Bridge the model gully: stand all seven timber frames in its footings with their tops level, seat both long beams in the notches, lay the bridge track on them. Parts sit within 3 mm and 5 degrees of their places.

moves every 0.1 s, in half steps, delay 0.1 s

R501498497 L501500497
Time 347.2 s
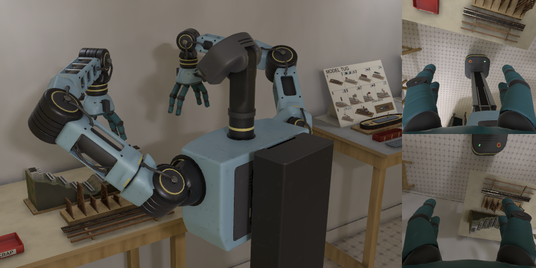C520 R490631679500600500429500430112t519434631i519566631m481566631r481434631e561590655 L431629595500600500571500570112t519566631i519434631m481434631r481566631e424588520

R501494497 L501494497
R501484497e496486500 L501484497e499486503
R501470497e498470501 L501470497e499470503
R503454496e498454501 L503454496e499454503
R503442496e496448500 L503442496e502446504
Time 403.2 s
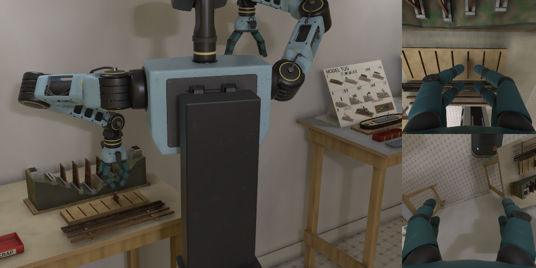C520 R539596728500600500403500477112t519434631i519566631m481566631r481434631e588556670 L426699672500600500584500554016t518516631i519484631m481484631r481516631e383603623

L501522497
L501510497
hold
hold
hold
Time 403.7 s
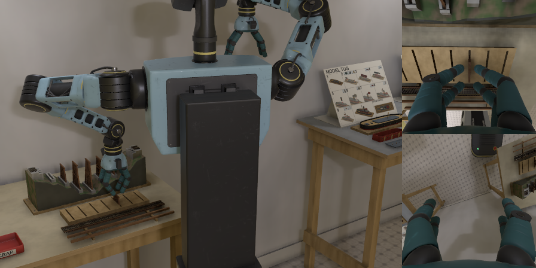C520 R539596728500600500403500477112t519434631i519566631m481566631r481434631e588556670 L426702671500600500584500554016t518516631i519484631m481484631r481516631e383605624

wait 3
L502500499
hold
L502500499
hold
hold
L501512497
L501524497
L501530497
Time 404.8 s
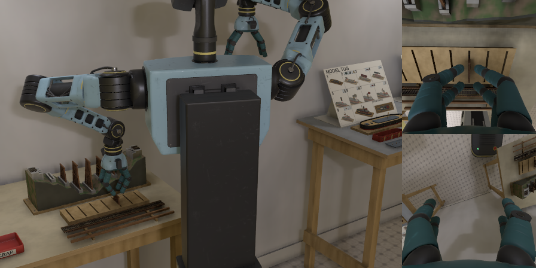C520 R539596728500600500403500477112t519434631i519566631m481566631r481434631e588556670 L426704672500600500584500554016t518516631i519484631m481484631r481516631e384606625

L502528499
L500518500
hold
L501502497
Lt500494500i500506500m500506500r500495500
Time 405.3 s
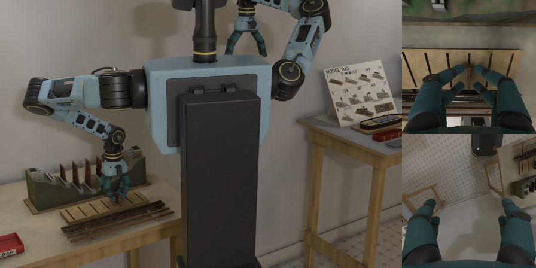C520 R539596728500600500403500477112t519434631i519566631m481566631r481434631e588556670 L426708672500600500584500554016t518516631i519484631m481484631r481516631e385608626

hold
Lt500494500i500506500
Lt500494500i500506500m500506500r500495500
Lt500494500i500506500m500506500r500495500
Lt500499499i500501499r500495500
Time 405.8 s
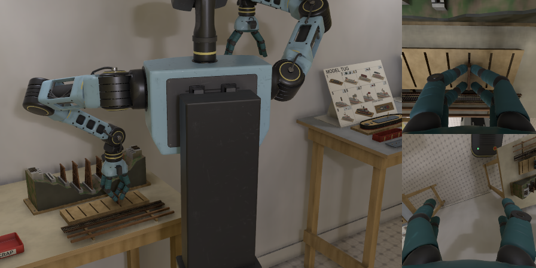C520 R539596728500600500403500477112t519434631i519566631m481566631r481434631e588556670 L426708672500600500584500554002t518509632i519491632m481491631r481510631e385608626

Lt500497499i500503499m500502499r500499500
Lt500493497i500510496m500508496r500494497
Lt500489496i500516493m500514493r500488494
Lt500487494i500519491m500518491r500484492
L501496497i500518491m500517491
L501476497
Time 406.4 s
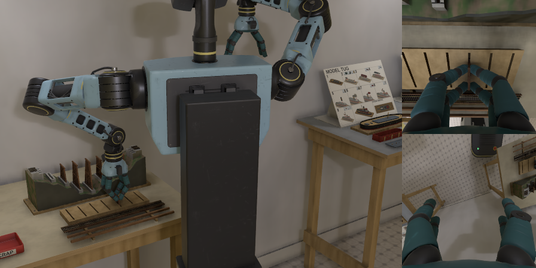C520 R539596728500600500403500477112t519434631i519566631m481566631r481434631e588556670 L426708672500600500584500554000t518507632i519492632m481493631r481508631e385608626

L497454499e493476495
L485432501m500516492
L468422503
L440418505
L416418510
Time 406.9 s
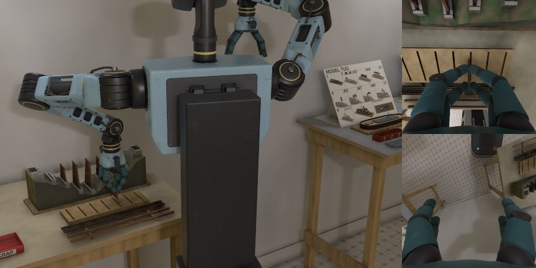C520 R539596728500600500403500477112t519434631i519566631m481566631r481434631e588556670 L423697672500600501584500554000t518507631i519492632m481493631r481508631e381601620

L397422513
L390428512
L385434512
L382438514
L378444516
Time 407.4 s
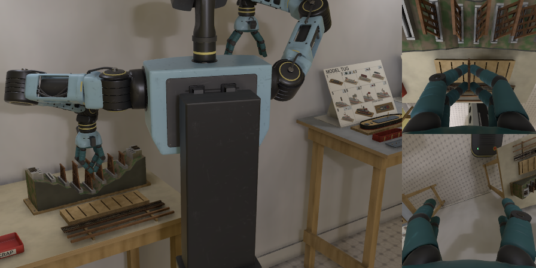C520 R539596728500600500403500477112t519434631i519566631m481566631r481434631e588556670 L400681675501600500584499554000t518507631i519492632m481493631r481508631e376596607

L376452516
L378470516
L384488513
L411514509e502500521
L440534505
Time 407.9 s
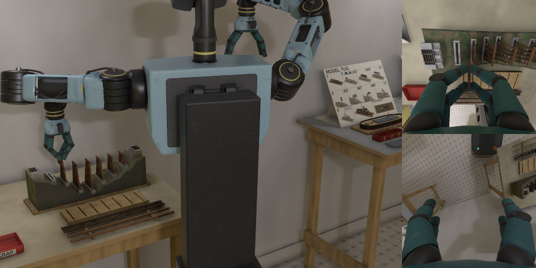C520 R539596728500600500403500477112t519434631i519566631m481566631r481434631e588556670 L374674679501600500584499554000t518507631i519492632m481493631r481508631e376595606

L472542503
L491540500
L502528499
L504516498
hold
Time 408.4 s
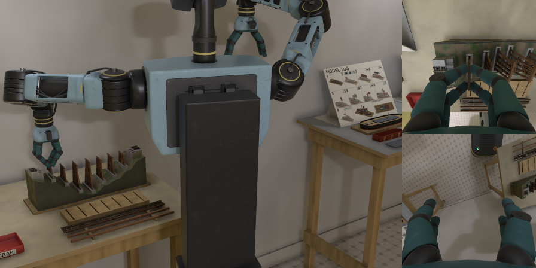C520 R539596728500600500403500477112t519434631i519566631m481566631r481434631e588556670 L369682679500600500584500554000t518507631i519492632m481493631r481508631e377597609

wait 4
L503498496
hold
hold
hold
L504506498499502503500
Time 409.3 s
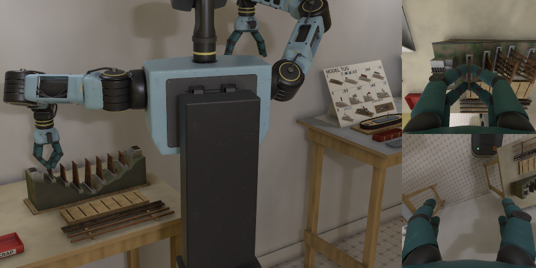C520 R539596728500600500403500477112t519434631i519566631m481566631r481434631e588556670 L369682679500600500584500554000t518507631i519492632m481493631r481508631e377597609

L504514498497504504500
L504518498
L504518498
L504516498
L503516496
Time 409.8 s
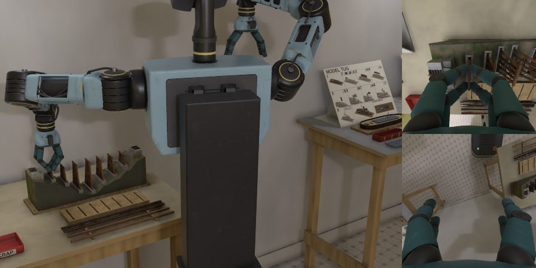C520 R539596728500600500403500477112t519434631i519566631m481566631r481434631e588556670 L369685679499600499585502553000t518507631i519492632m481493631r481508631e377598611

L503510496
hold
hold
hold
L501500497t500491496i500514493m500512494r500488494
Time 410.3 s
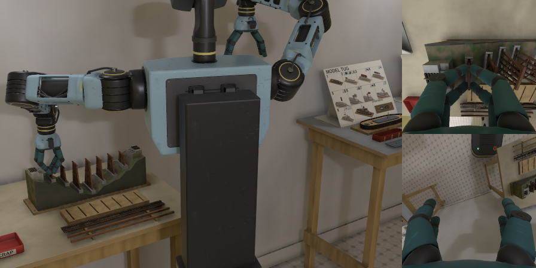C520 R539596728500600500403500477112t519434631i519566631m481566631r481434631e588556670 L369687679499600499585502553000t518507631i519492632m481493631r481508631e377598611

Lt500497499i500505498m500504498r500496498
Lt500501500i500499500m500499500r500501500
Lt500503500i500497500m500497500r500503500
Lt500505500i500495500m500495500r500505500
Lt500509499i500492499m500492499r500509500
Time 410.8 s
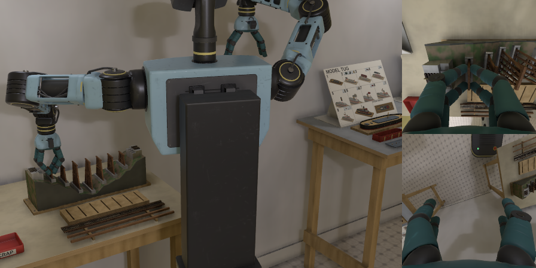C520 R539596728500600500403500477112t519434631i519566631m481566631r481434631e588556670 L369687679499600499585502553005t518510632i519489632m481489631r481511631e378598611

Lt500507499i500494499r500505500
Lt500503500m500496500
L504494498i500499500m500499500
L504476496502498499500
L510454493503494496500
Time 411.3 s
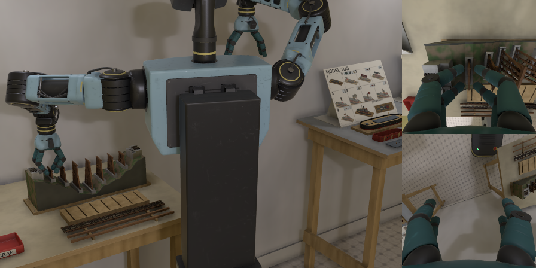C520 R539596728500600500403500477112t519434631i519566631m481566631r481434631e588556670 L369687679499600499585502553017t518516631i519484631m481484631r481516631e377598611

L523434484503484496500
L539428476502474499500
L555440466500464500500
L563458460498458501500
L566478458497456499500
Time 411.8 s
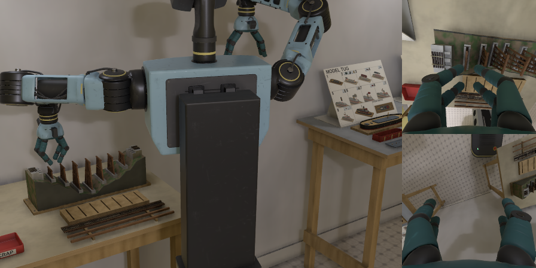C520 R539596728500600500403500477112t519434631i519566631m481566631r481434631e588556670 L376674675499600501575500566017t518516631i519483631m481484631r481516631e376595601

L566492458499454498500
L566504458499454498500
L568510457499454498500
L568514457499454498500
L568516457499454498500
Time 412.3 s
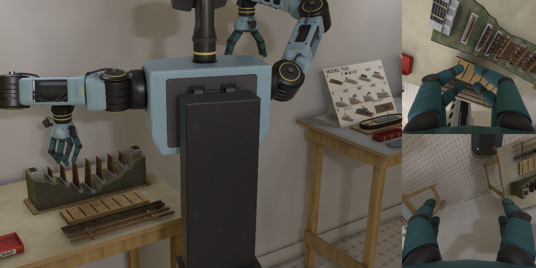C520 R539596728500600500403500477112t519434631i519566631m481566631r481434631e587556670 L390674666499600500549500587017t518516631i519483631m481484631r481516631e375596594

L568522457499454498500
L568524457499454498500
L568526457500454500500
L568528457500454500500
L566530458499456498500
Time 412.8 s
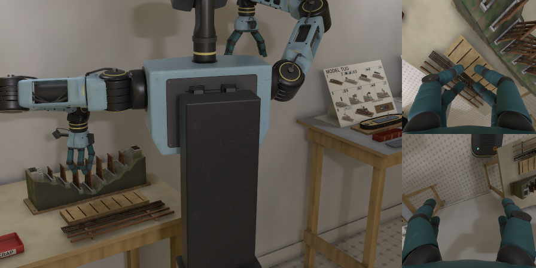C520 R539596728500600500403500477112t519434631i519566631m481566631r481434631e587556670 L404679658499600500516500599017t518516631i519483631m481484631r481516631e375597592

L566532458499456498500
L566534458499454498500e500506522
L568536457500454500500e501506529
L566538458500454500500
L566540458500454500500
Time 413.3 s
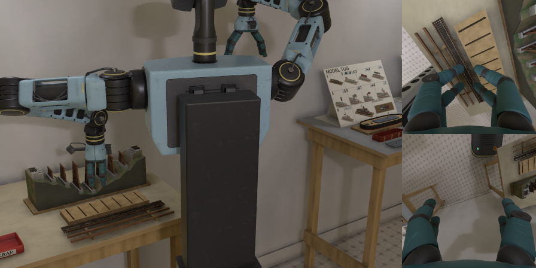C520 R539596728500600500403500477112t519434631i519566631m481566631r481434631e587556670 L419687649499600500482500598017t518516631i519483631m481484631r481516631e375599596

L566540458499454498500
L566542458499456498500
L557540463501462497500
L545540469500468500500
L526538480
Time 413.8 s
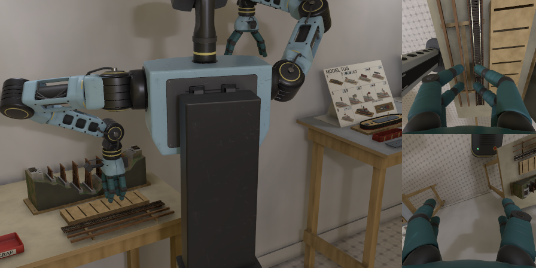C520 R539596728500600500403500477112t519434631i519566631m481566631r481434631e587556670 L432696641500600500451500587017t518516631i519483631m481484631r481516631e377604605

L513536491
L504528496e505520506
L501516497e503512501
L501508497
hold
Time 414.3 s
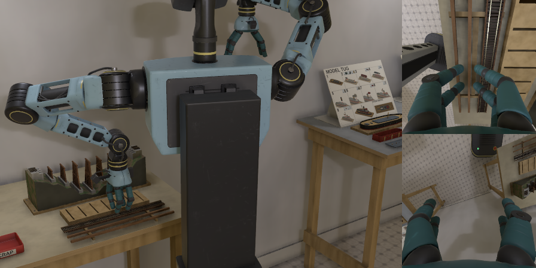C520 R539596728500600500403500477112t519434631i519566631m481566631r481434631e587556670 L435702639500600500446500584017t518516631i519483631m481484631r481516631e378608607

hold
hold
L499516498
L499534498
L501552497
L501554497
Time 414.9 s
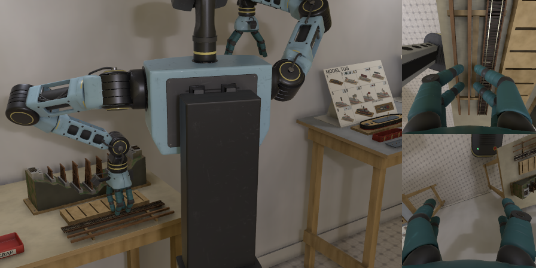C520 R539596728500600500403500477112t519434631i519566631m481566631r481434631e587556670 L435706639500600500446500584017t518516631i519483631m481484631r481516631e379610609

L501548497
L501538497
L502522499
hold
L501502497
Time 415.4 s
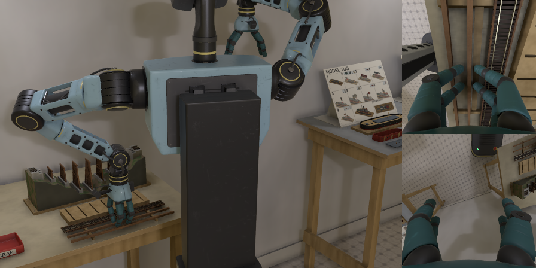C520 R539596728500600500403500477112t519434631i519566631m481566631r481434631e587556670 L435715639500600500447500585016t518516631i519483631m481484631r481516631e381613612

Lt500495500i500505500m500504500r500496500
hold
Lt500495500i500505500m500504500r500496500
Lt500495500i500505500m500504500r500496500
Lt500495500i500505500m500504500r500496500
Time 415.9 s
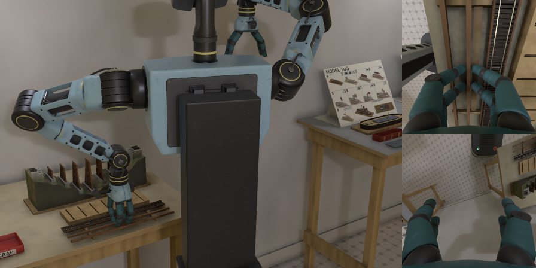C520 R539596728500600500403500477112t519434631i519566631m481566631r481434631e587556670 L435715639499600500447500585007t518512631i519488631m481488631r481512631e381613612

Lt500495500i500505500m500504500r500496500
Lt500498499i500502499m500501500r500499500
L500504496t500496498i500507497m500505498r500495498
Lt500492496i500512494m500510495r500490495
Lt500491496i500514493m500512494r500487494
L500500496
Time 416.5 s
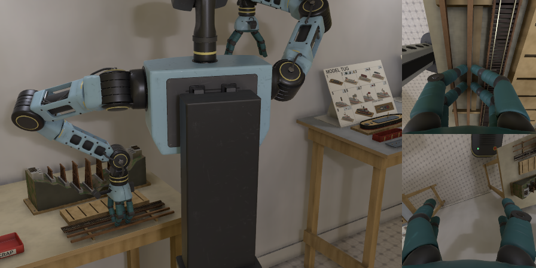C520 R539596728500600500403500477112t519434631i519566631m481566631r481434631e587556670 L435715639499600500447500585002t518509631i519491631m481491630r481509631e381613612

L500492496
L499480498
L496466506
L489458519
L477450538
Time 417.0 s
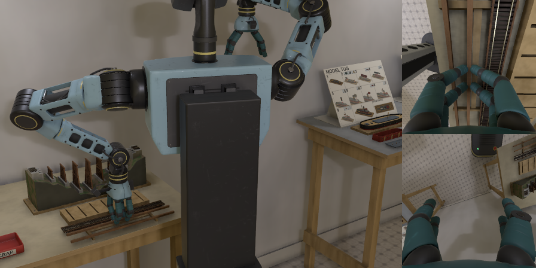C520 R539596728500600500403500477112t519434631i519566631m481566631r481434631e587556670 L434710640500600500447500584002t518509631i519491631m481491630r481509630e379611610

L462444559e488460495
L452438575
L446438585
L442440591
L441442592
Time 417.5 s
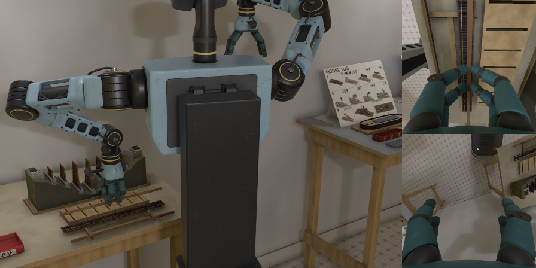C520 R539596728500600500403500477112t519434631i519566631m481566631r481434631e587556670 L425699654500600500447500584002t518509631i519491631m481491630r481509630e378604609

L441442594
L441444594
L440446595
L440448595e511484539
L440448595e514480547
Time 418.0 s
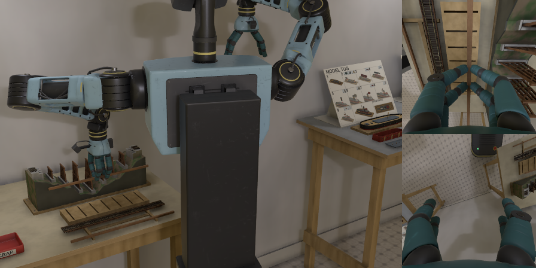C520 R539596728500600500403500477112t519434631i519566631m481566631r481434631e587556670 L410686677500600499446501584002t518509631i519491631m481491630r481509630e379600614

L440448595
L442452591503498501500
L447458582
L459472565
L471488545
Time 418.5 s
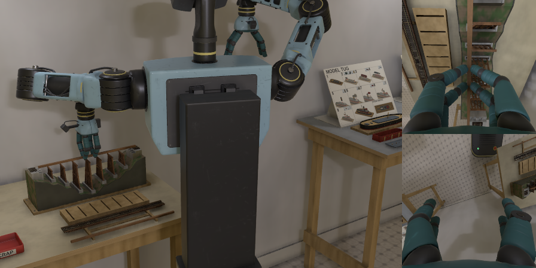C520 R539596728500600500403500477112t519434631i519566631m481566631r481434631e588556670 L399677695501600500446501584002t518509631i519491631m481491630r481509630e383597625

L485506523
L495520507
L499520498
L501514497
L501506497
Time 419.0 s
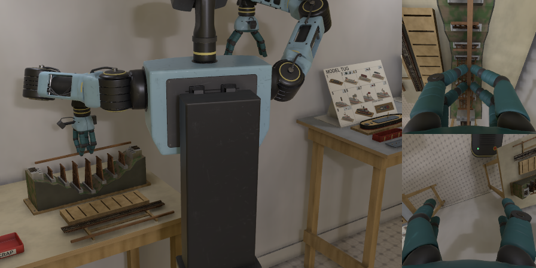C520 R539596728500600500403500477112t519434631i519566631m481566631r481434631e588556670 L396679699500600500446500584002t518509631i519491631m481491630r481509630e384599627

hold
L501500497
hold
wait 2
L500506496499500503500
L500512496
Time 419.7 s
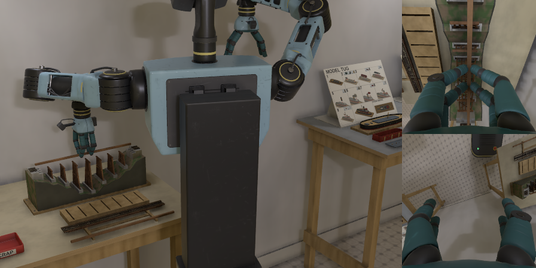C520 R539596728500600500403500477112t519434631i519566631m481566631r481434631e588556670 L396680699500600500446500584002t518509631i519491631m481491630r481509630e384599628

L500516496497500504500
L501514497
L503510501
L504506500
L504508500502500499500
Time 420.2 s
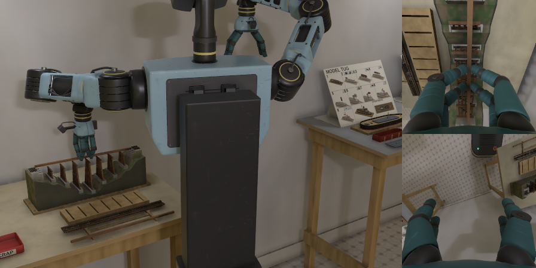C520 R539596728500600500403500477112t519434631i519566631m481566631r481434631e588556670 L396683699498600499446500584002t518509631i519491631m481491630r481509630e385600629

L504510498503500496500t500494498i500510496m500508497r500491497
L501510497t500498499i500503499m500503499r500497499
Lt500501500i500499500m500499500r500501500
Lt500503500i500497500m500497500r500503500
Lt500503500i500497500m500497500r500503500
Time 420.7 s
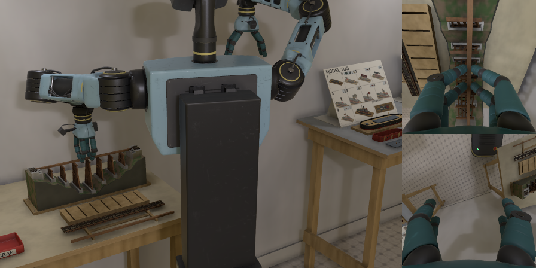C520 R539596728500600500403500477112t519434631i519566631m481566631r481434631e588556670 L396684699500600500446500584007t518512631i519489631m481489631r481512631e385601629

hold
Li500497500
Lt500501500m500499500r500501500
Lt500501500m500499500r500501500
Lr500501500
Lr500501500
Lm500499500
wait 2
